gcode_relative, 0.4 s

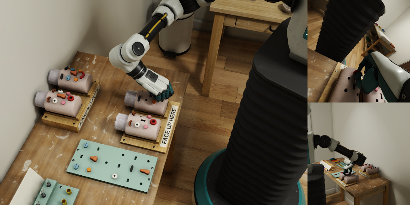R 271 -382 93, -6 16 -99, -27 95 17, 0, tips 18 36 106, 19 55 108, 7 44 64, -10 42 57, -22 41 52. Base. Camera 948 95 1107, -50 -38 -78, -61 79 1

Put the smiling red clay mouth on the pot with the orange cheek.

G91 G1 X0.6 Y-0.2 Z-6.0 A-0.7 B0.3 C0.0 S0.0
